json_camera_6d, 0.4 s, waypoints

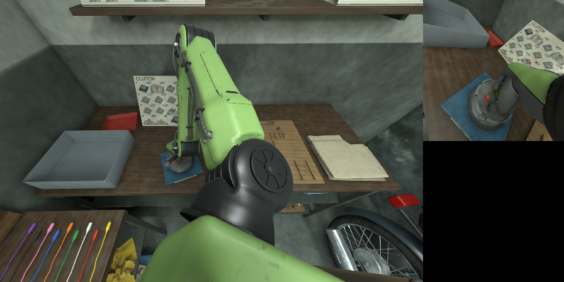R -171 84 674, -8 63 77, -61 -64 47, 5, tips 18 32 106, 18 62 108, 7 43 74, -10 40 66. Base. Head -66 52. Camera 679, 0 -61 -79
{"arm": {"position": [-0.171, 0.084, 0.674], "rotation": [-0.789, 0.434, -0.436, -0.610, -0.639, 0.468], "gripper": 0.005, "thumb": [0.018, 0.032, 0.106], "index": [0.018, 0.062, 0.108], "middle": [0.007, 0.043, 0.074], "ring": [-0.010, 0.040, 0.066]}, "base": [0.000, 0.000, 0.000], "head": [-1.153, 0.909]}

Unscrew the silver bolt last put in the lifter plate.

{"arm": {"position": [-0.172, 0.084, 0.674], "rotation": [-0.788, 0.436, -0.436, -0.612, -0.638, 0.467], "gripper": 0.000, "thumb": [0.018, 0.034, 0.106], "index": [0.019, 0.055, 0.108], "middle": [0.007, 0.043, 0.073], "ring": [-0.010, 0.040, 0.065]}, "base": [0.000, 0.000, 0.000], "head": [-1.152, 0.909]}
